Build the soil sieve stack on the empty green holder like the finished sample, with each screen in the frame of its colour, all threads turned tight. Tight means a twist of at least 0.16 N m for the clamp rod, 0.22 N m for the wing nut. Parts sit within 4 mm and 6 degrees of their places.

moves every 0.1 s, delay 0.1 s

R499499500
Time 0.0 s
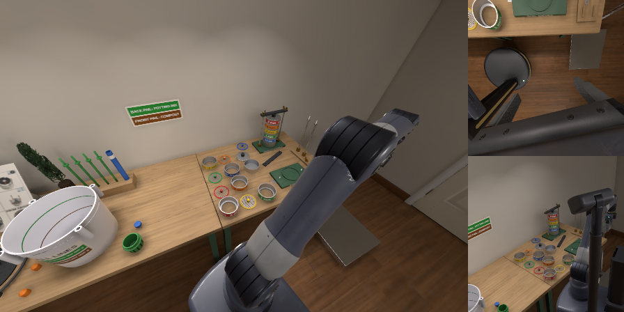C541 R622617353500600500579500561110e554545306 E462541

R499497500
R499491500e500492500
R499486499e500485500
R499487499e500485500
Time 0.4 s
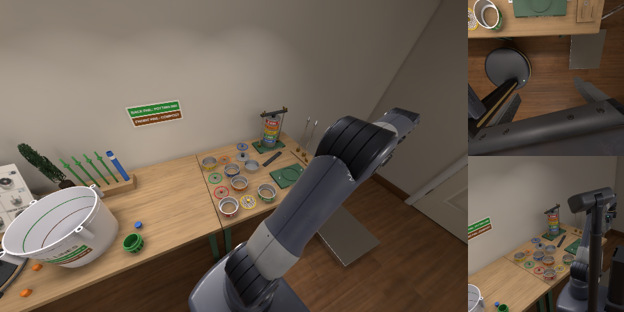C541 R622616354500600500579500561110e554546306 E462541

R499494500
hold
hold
hold
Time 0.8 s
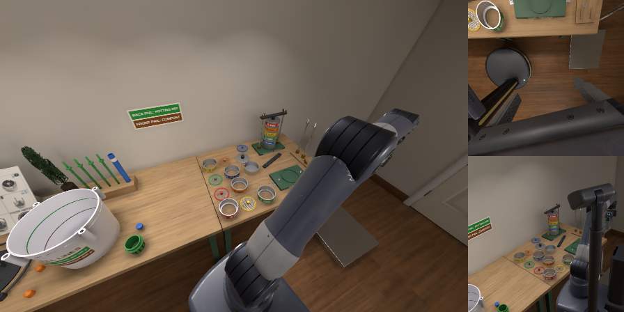C541 R622617354500600500579500561110e554545306 E462541

R499499499
B500496500
B501488500
B501479500
B502471500
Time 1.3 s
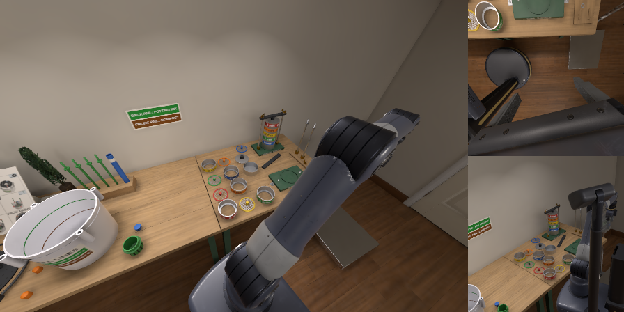C541 R622616354500600500579500561110e554545305 E462541

B502463500
B503455500
B503448500
B503443500
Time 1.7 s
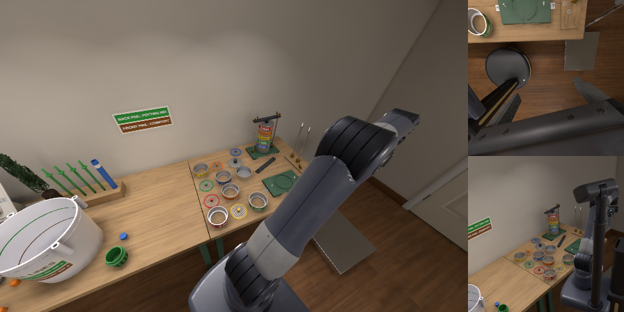C541 R622617353500600500579500561110e552545304 E462541

B503439500
B504435500
B504432500
B504432500
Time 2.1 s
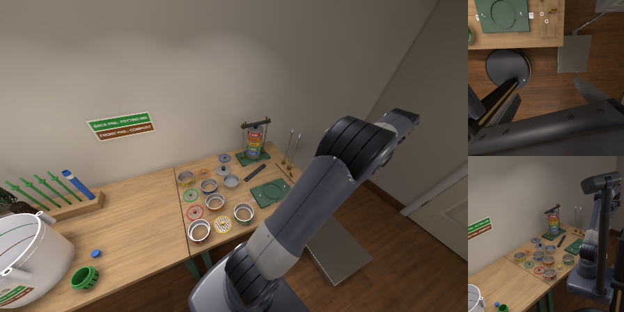C541 R622617353500600500579500561110e551545303 E462541

B504432500
B504434500
B503435500
B503439500
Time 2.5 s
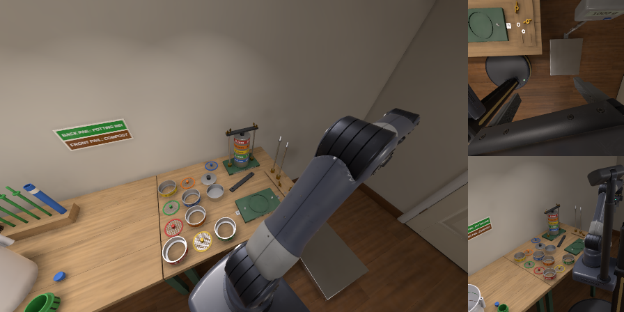C541 R622617353500600500579500561110e551545303 E462541

B503445500
B503450500
B503456500
B502464500
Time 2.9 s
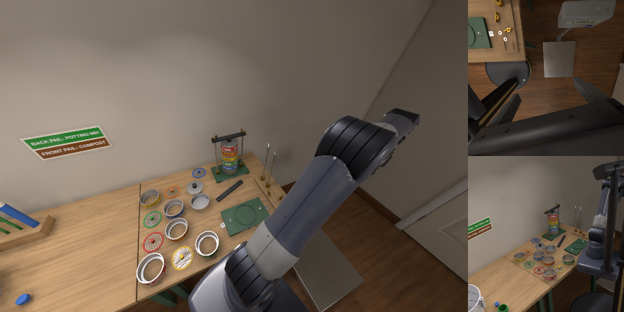C541 R622617353500600500579500561110e552545304 E462541

B501472500
B501480500
B501489500
hold
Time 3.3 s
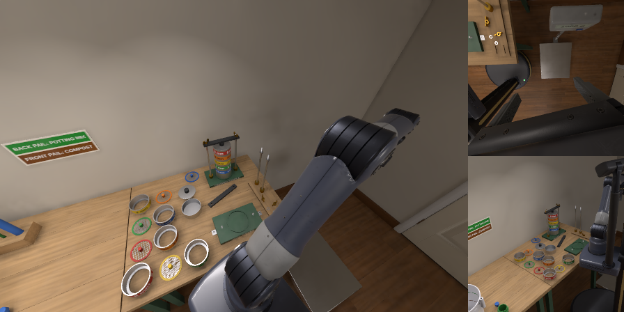C541 R622617353500600500579501561110e553544305 E462541

hold
hold
hold
E501501
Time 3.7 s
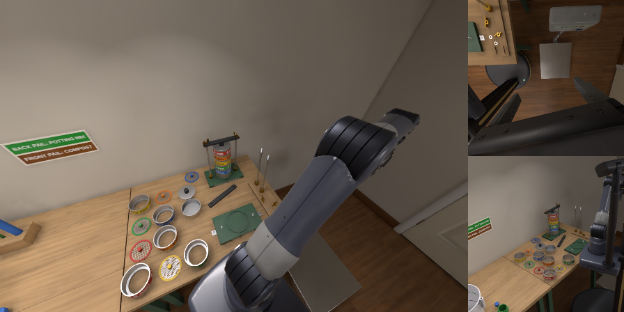C541 R622617353500600500579500561110e554545306 E462541

E513516
E534542
E553566
E558573
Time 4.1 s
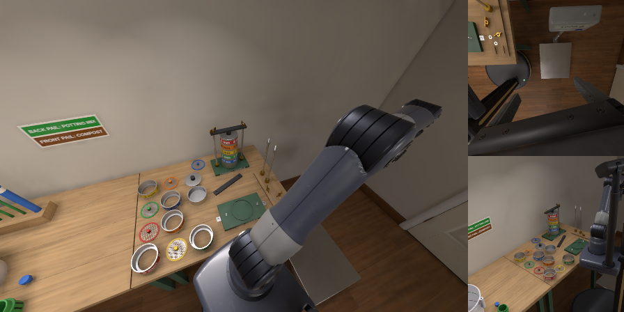C547 R632615344500600500584500555110e560543302 E467547

E544556
hold
hold
hold
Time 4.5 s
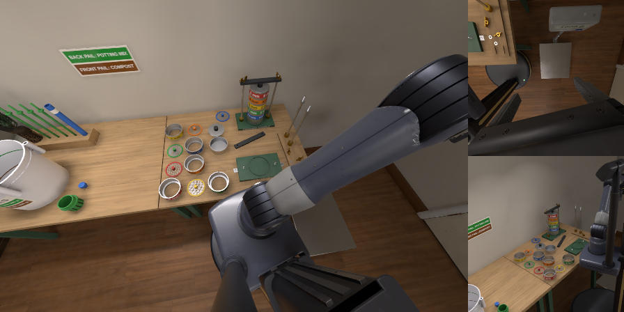C560 R650611322500600500592500539110e572539293 E477560

hold
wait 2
R487503501
R473507503
R458512506
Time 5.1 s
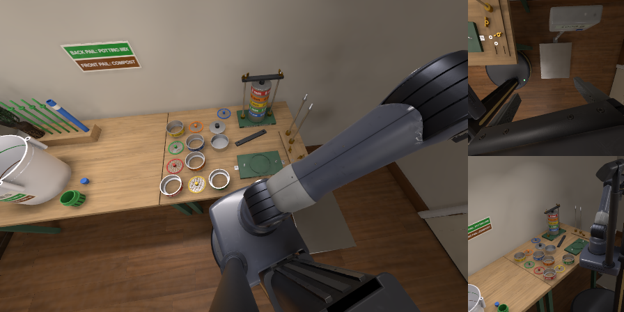C560 R649611321499600500592501538110e571537293 E477561

R448516507
R441518508
R439519509
R438520509
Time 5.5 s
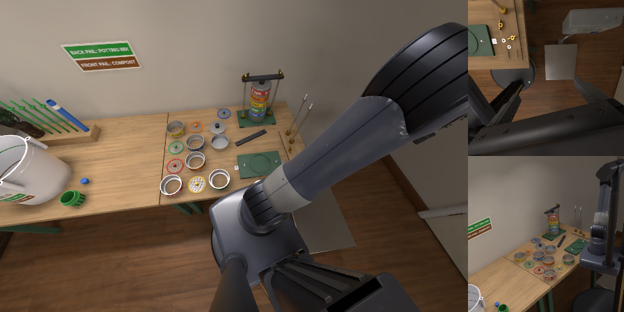C560 R628618324500600500592500538110e556529291 E477561

R438520510
R439520512
R439520514
R440519516
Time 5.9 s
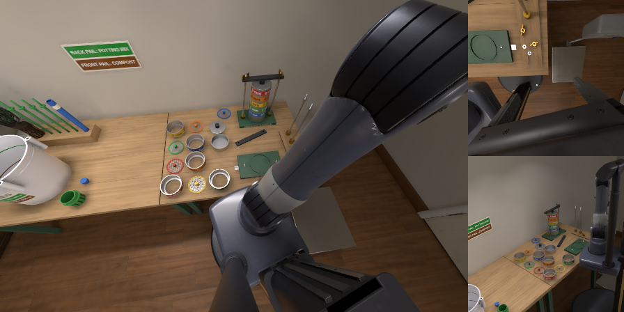C560 R601627329500600500592500538110e542525288 E477561

R441519519
R441519522
R442518523
R442518523
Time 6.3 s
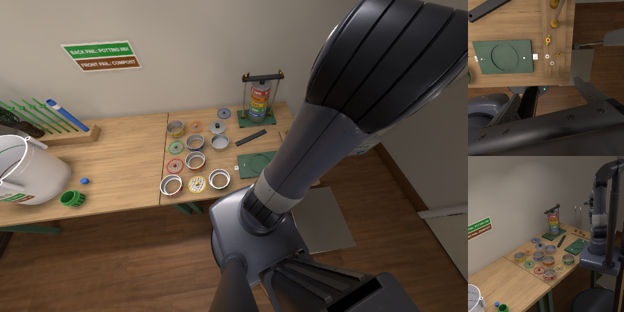C560 R575636337501600499592500538110e533523288 E477561

R442519524
R442520524501501501500
R442519524
R442519523
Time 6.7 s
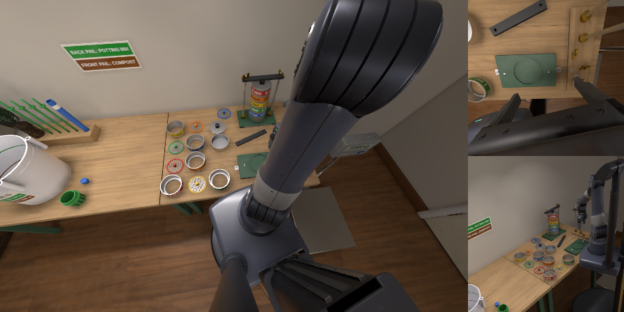C560 R550644347501600500593499538110e530524293 E477561

R442519524500500501500
R442520524
R442520524
R443520524
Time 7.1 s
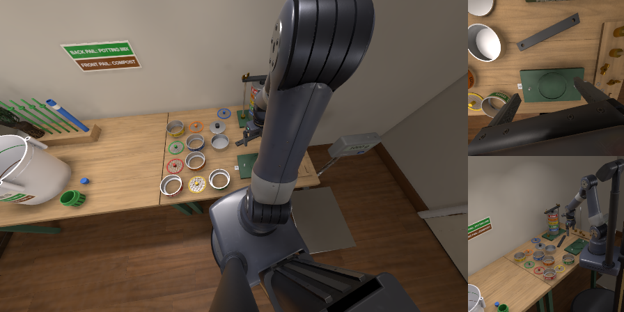C560 R524653357501600500593499537110e524527306 E477561

R443521524
R443521523
R444521523
R451520520
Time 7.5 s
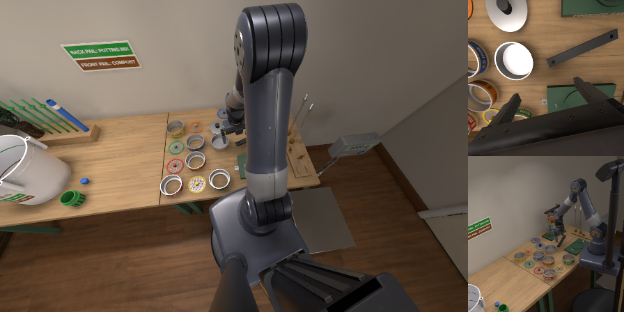C560 R499662367501600500593499537110e512534320 E477561

R461518516
R472514513
R483511508
R493506504
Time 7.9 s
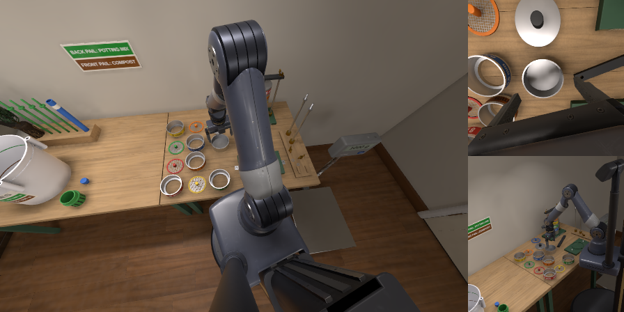C561 R482670374501600500593499537110e501542329 E477561

hold
hold
hold
hold
hold
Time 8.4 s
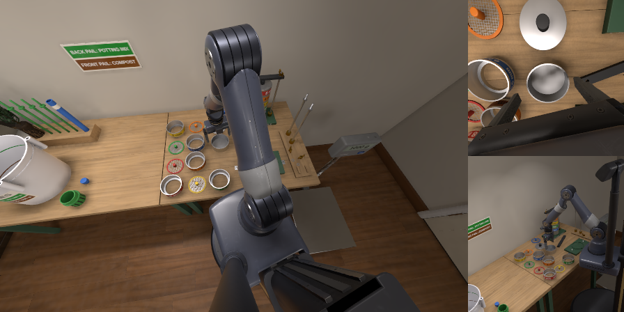C561 R480672375500600500593500537110e500544330 E477561

hold
R501499499
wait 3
R502507499
R503516499
R503523498
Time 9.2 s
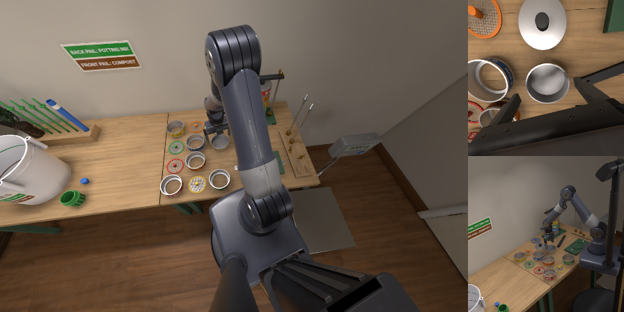C560 R480674375500600500593500537110e500544331 E477561

R503524499
R502521499
R501515499500500500481
R500507500
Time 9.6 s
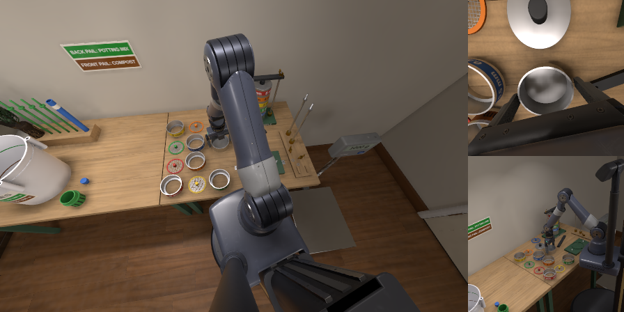C561 R481684374500600500593500537110e498550337 E477561

R501502500
hold
R501498498
R502489495
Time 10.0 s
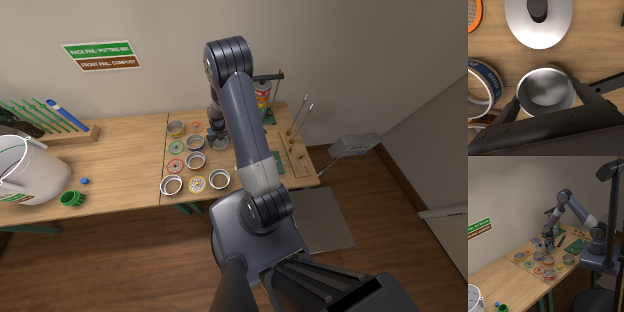C561 R481685374500600500593500537100e497552338 E477561

R505479491
R516475480
R529476470
R542481469
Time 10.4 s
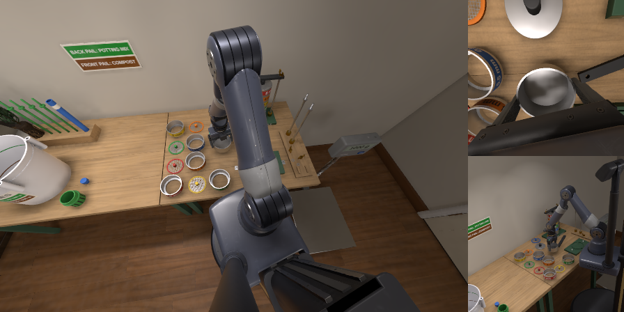C561 R486676368500600500593500537100e501545332 E477561

R551487471
R556492474
R556495477
R556497477
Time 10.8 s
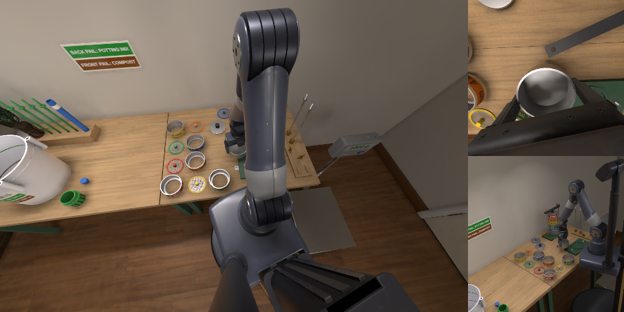C560 R508671356499600500593501537100e513536323 E477561

R554498477
R546500478
R536503481
R524507485
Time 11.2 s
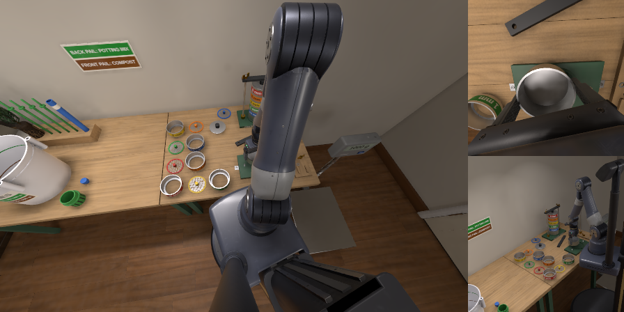C560 R529671346499600500593501537100e526533319 E477561

R513509491
R505506496
hold
hold
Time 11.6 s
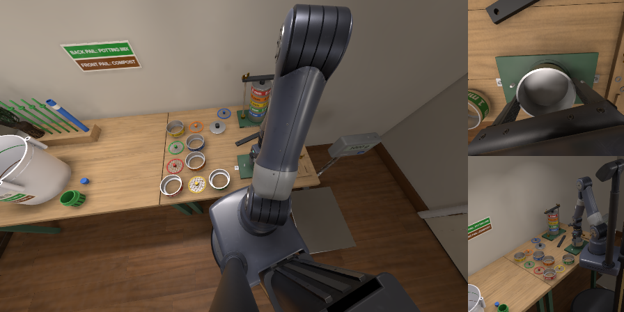C560 R534674342500600500593500537100e531534320 E477561

hold
hold
R500500500
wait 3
R502503498
R504506496
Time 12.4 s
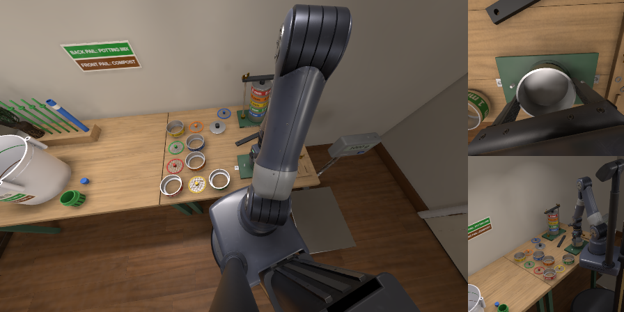C560 R534674343500600500593500537100e531534321 E477561

R503508497
R501508499
R500507500
R500506500
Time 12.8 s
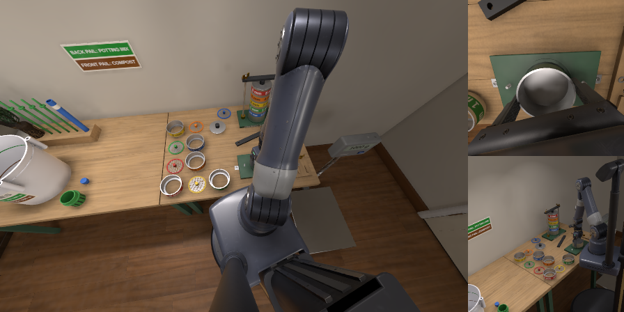C560 R535678342500600500593500537100e532536324 E477561

R500505500
R500505499
hold
hold
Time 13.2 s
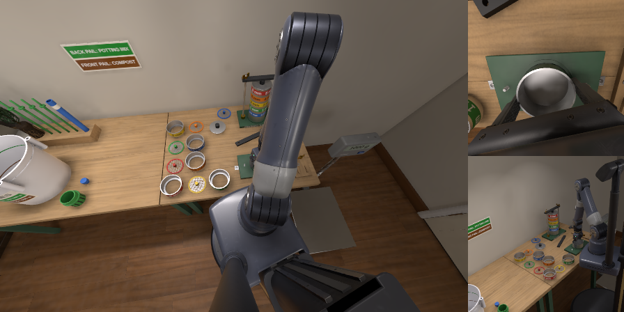C560 R535680342500600500593500537100e533539327 E477561

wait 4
R500500499
hold
hold
R500500499500500500511
hold
hold
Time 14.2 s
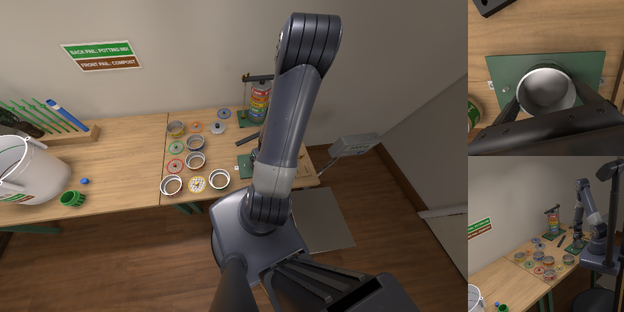C560 R535680342500600500593500537105e533539328 E477561

hold
R500493500
R500481500
R498468501
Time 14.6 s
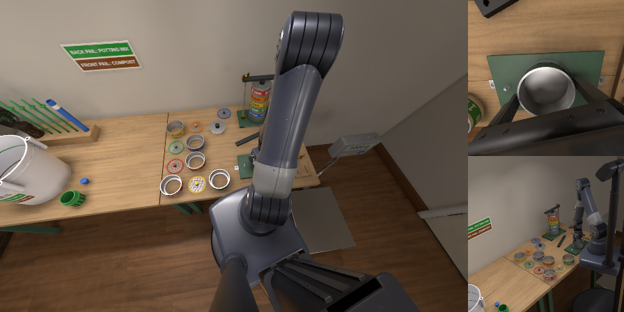C561 R535678341500600500593500537110e532538326 E477561

R494458502
R485460506
R473472510
R461487516
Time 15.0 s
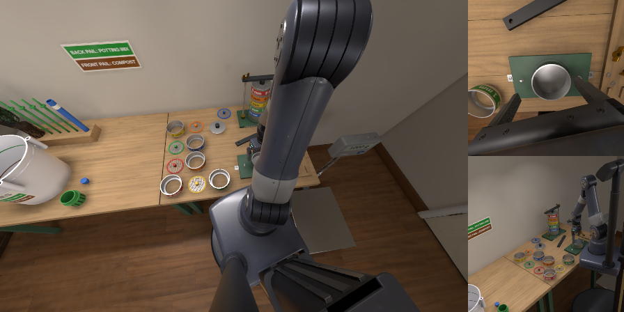C560 R530662344500600500593500537110e527528309 E477561

R449499521
R442506523
R439509524
R440510524
